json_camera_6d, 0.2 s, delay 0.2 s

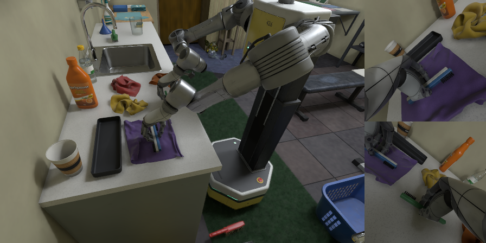R -79 -117 969, -3 75 66, -98 12 -18, 7, tips 16 35 134, 25 58 136, 7 59 136, -11 59 131. L -115 57 792, -2 78 63, 98 -11 17, 19, tips 16 -33 135, 25 -69 135, 7 -68 136, -12 -65 132. Base. Camera 1505, 3 -75 -66
{"right": {"position": [-0.079, -0.117, 0.969], "rotation": [0.214, 0.651, -0.728, -0.976, 0.120, -0.180], "gripper": 0.007, "thumb": [0.016, 0.035, 0.134], "index": [0.025, 0.058, 0.136], "middle": [0.007, 0.059, 0.136], "ring": [-0.011, 0.059, 0.131]}, "left": {"position": [-0.115, 0.057, 0.792], "rotation": [-0.198, -0.622, 0.758, 0.980, -0.111, 0.165], "gripper": 0.019, "thumb": [0.016, -0.033, 0.135], "index": [0.025, -0.069, 0.135], "middle": [0.007, -0.068, 0.136], "ring": [-0.012, -0.065, 0.132]}, "base": [0.000, 0.000, 0.000]}

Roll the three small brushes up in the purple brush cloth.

{"right": {"position": [-0.078, -0.117, 0.969], "rotation": [0.214, 0.651, -0.728, -0.976, 0.120, -0.180], "gripper": 0.000, "thumb": [0.017, 0.046, 0.132], "index": [0.024, 0.051, 0.134], "middle": [0.007, 0.058, 0.135], "ring": [-0.011, 0.057, 0.131]}, "left": {"position": [-0.115, 0.056, 0.792], "rotation": [-0.199, -0.622, 0.758, 0.980, -0.111, 0.165], "gripper": 0.023, "thumb": [0.015, -0.031, 0.135], "index": [0.025, -0.070, 0.135], "middle": [0.007, -0.070, 0.136], "ring": [-0.012, -0.068, 0.132]}, "base": [0.000, 0.000, 0.000]}
